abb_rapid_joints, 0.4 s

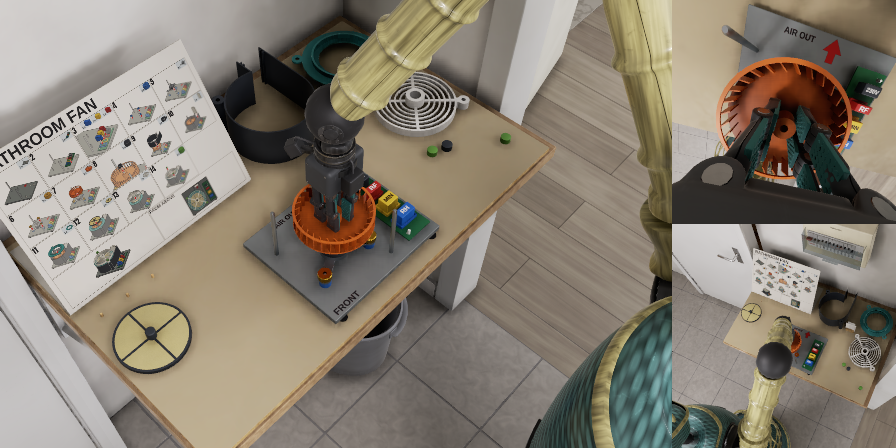R joints 151 13 5 121 -27 -32 35, 625 -253 999, 1 0 -100, -25 -97 0, 21. Torso joints 648. Base. Camera 242 423 2008, 29 -52 -80, -87 -49 0
MoveAbsJ [150.6,12.9,4.5,121.4,-26.5,-31.5,34.9], vmax, fine, tool0;
g_MoveTo 20.7;
Set_torso [647.5];
Set_base [0.0,0.0,0.0];

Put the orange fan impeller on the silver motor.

MoveAbsJ [149.7,13.1,4.6,121.0,-26.4,-31.7,34.6], vmax, fine, tool0;
g_MoveTo 0.3;
